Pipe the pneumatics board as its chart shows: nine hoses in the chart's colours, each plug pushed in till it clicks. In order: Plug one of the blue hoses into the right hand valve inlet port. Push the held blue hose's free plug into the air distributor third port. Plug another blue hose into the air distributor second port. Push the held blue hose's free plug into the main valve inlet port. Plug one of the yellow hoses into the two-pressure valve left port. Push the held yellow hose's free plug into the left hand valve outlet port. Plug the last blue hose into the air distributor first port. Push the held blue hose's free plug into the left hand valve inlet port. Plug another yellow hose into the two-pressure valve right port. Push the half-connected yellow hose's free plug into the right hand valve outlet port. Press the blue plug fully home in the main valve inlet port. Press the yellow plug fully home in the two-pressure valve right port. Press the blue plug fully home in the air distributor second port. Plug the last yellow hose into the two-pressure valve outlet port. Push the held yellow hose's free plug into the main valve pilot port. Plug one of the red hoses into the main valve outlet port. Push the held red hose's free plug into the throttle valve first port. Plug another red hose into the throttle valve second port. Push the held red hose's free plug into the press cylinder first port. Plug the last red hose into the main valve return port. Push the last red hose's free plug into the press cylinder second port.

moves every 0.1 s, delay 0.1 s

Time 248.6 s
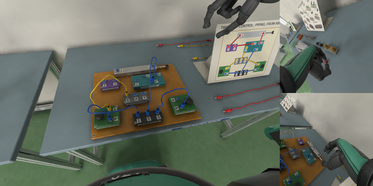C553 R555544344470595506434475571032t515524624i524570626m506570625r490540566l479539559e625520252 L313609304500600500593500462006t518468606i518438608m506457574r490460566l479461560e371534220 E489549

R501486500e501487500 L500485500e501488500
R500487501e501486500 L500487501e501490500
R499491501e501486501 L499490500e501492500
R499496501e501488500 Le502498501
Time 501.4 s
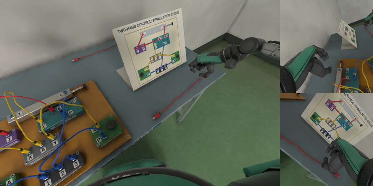C554 R569606354501600499426501568007t518531606i518562608m506543574r490540566l479539560e622534267 L404546313526595517465526410031t515476624i523430625m506430625r490460566l479461560e373528203 E489549

hold
R500500500
hold
hold
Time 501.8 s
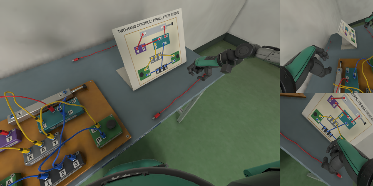C554 R569610354502600499426502568007t518531606i518562608m506543574r490540566l479539560e622535268 L404546314526595517465526410031t515476624i523430625m506430625r490460566l479461560e373528203 E489549

hold
R500511500
R500523500
R500535501
R501540501
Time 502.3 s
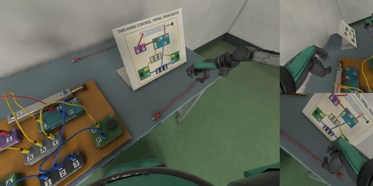C554 R569615354502600499426502567007t518531606i518562608m506543574r490540566l479539560e621536269 L404546314526595517465526410031t515476624i523430625m506430625r490460566l479461560e373528204 E489549

R500534500
R501524500
R501515500
R500509500
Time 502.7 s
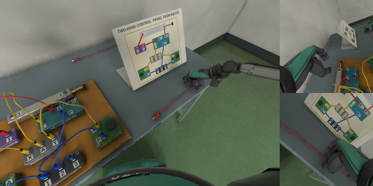C554 R569629354501600499426502567007t518531606i518562608m506543574r490540566l479539560e619540273 L404546313526595517465526410031t515476624i523430625m506430625r490460566l479461560e373528203 E489549

R500505499
hold
hold
Rt500503500i500498501
Rt500505500i500496501
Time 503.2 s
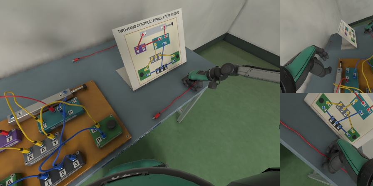C554 R569631355501600499426501567006t517531606i518562607m506543574r490540566l479539560e619541274 L404546314526595517465526410031t515476624i523430625m506430625r490460566l479461560e373528204 E489549

hold
R501502499i500495500
Rt500502500i500495500
hold
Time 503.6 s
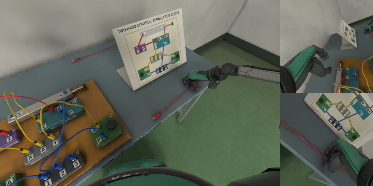C554 R569631355501600499426501567000t518536606i518558608m506543574r490540566l479539560e619541274 L404546314526595517465526410031t515476624i523430625m506430625r490460566l479461560e373528204 E489549

Rt500502500i500496501
Rt500502500i500496501
Rt500502500i500496500
Rt500504500i501496500
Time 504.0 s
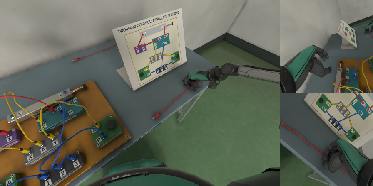C554 R569631355501600499426501567000t518538606i519552608m506543574r490540566l479539560e619541274 L404546314526595517465526410031t515476624i523430625m506430625r490460566l479461560e373528204 E489549

Rt500505500i501496499
Rt500502500i500498500
R501501499t500503498i500497498m500500499r500500499
R501499499t501505496i501494496m500500497r500500497l500500498
R501495500t501507495i502493495l501500497
R500489500m500500497r500500497
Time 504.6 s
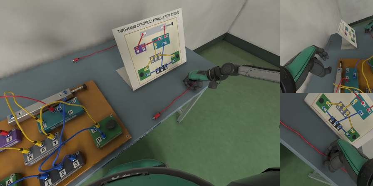C554 R569631354501600499426502567000t518539607i519552608m506543572r490540564l479539559e619540274 L404546313526595517465526410031t515476624i523430625m506430625r490460566l479461560e373528203 E489549

R500482499m500500497r500500497l501501497
R499476499i499493496m500500497r500500497
R497467500500499501500m500500497r500500497l500500498
R496459499m500500497r500500497l500500498
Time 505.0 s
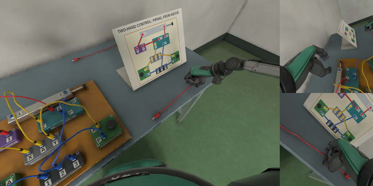C554 R569622354502600499426502567000t518539607i520552608m506543569r490540561l479540555e620538271 L404546314526595517465526410031t515476624i523430625m506430625r490460566l479461560e373528203 E489549

R495452498500499501500m500500497l500500498
R493449498500499502500m500500497r500501497l500501498
R493447499m500500497l500501498
R494447499500499501500m500501498
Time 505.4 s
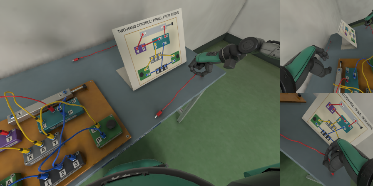C554 R566601354500600500425500567000t518539607i519552608m506544565r490541558l479540553e622534266 L404546314526595517465526410031t515476624i523430625m506430625r490460566l479461560e373528203 E489549

R493448499501499501500m500501498r499501499l500501499
R494448499501499502500m500501499l500501499
R494447499r499501499
R494447498500499501500r500502499
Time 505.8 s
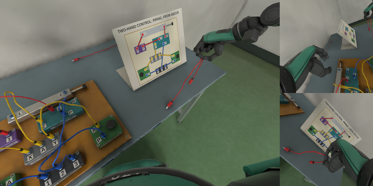C554 R564578354498600502425498566000t518539607i519552608m507545563r490542556l478542551e623531264 L404546314526595517465526410031t515476624i523430625m506430625r490460566l479461560e373528203 E489549

R493448498500499501500
R493448499500499502500
R491449499500499502500
R488451498501498502500e494492515 Le501500500
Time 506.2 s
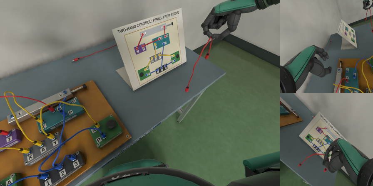C554 R561555353496600502424496565000t518539607i519552608m507545563r490543556l478542551e622530266 L404546314526595517465526410031t515476624i523430625m506430625r490460566l479461560e373528203 E489549

R480454497501498502500e493491518
R471458496501498502500e490490520 Le501500500
R465462496501498502500
R464461497502498503500
